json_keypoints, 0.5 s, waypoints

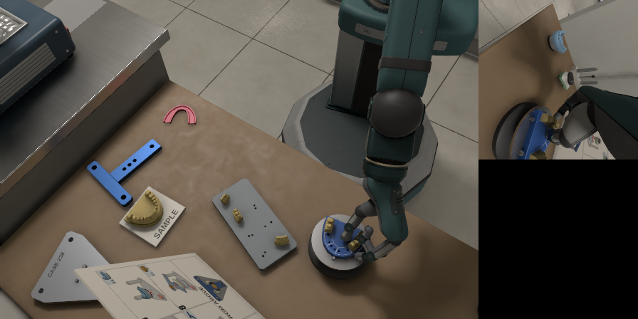R 696 87 74, 39 -43 -81, 63 77 -11, 12, tips 15 28 125, 15 65 126, 7 44 73. Camera 987 71 797, -45 -27 -85, -39 92 -9
{"arm": {"points": [649.6, 139.5, 171.2, 686.3, 75.2, 75.5, 706.3, 99.6, 72.0], "thumb": [14.7, 27.8, 124.6], "index": [15.3, 65.4, 125.7], "middle": [6.5, 43.8, 73.1]}}

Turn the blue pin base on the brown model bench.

{"arm": {"points": [652.4, 135.7, 202.4, 684.9, 74.4, 103.2, 706.2, 97.7, 100.9], "thumb": [14.7, 28.0, 124.6], "index": [15.1, 65.8, 125.7], "middle": [6.5, 43.9, 73.3]}}
